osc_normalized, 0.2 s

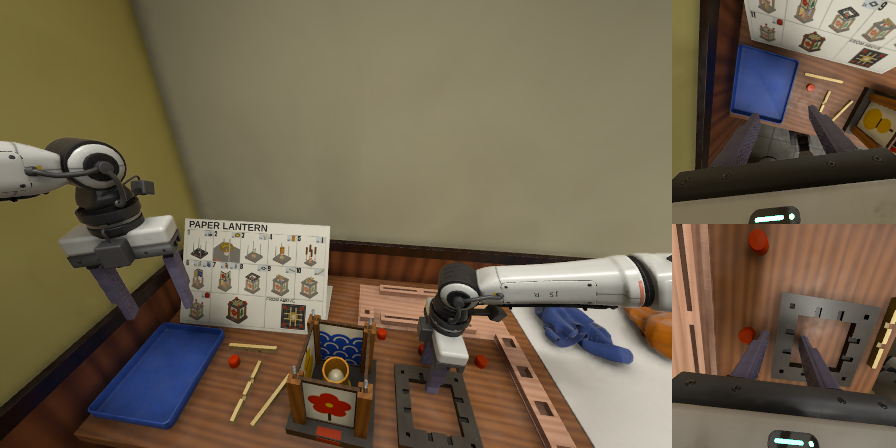R 391 -304 821, -1 0 -100, -91 41 1, 51. L 540 200 1027, 0 0 -100, 0 -100 0, 80. Base. Camera 157 -24 1374, 83 -23 -50, -27 -96 0

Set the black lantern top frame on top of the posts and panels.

[-0.002, 0.001, -0.032, 0.000, 0.000, 0.000, 0.21, 0.000, 0.000, 0.000, 0.000, 0.000, 0.000, -0.25, 0.000, 0.000, 0.000]
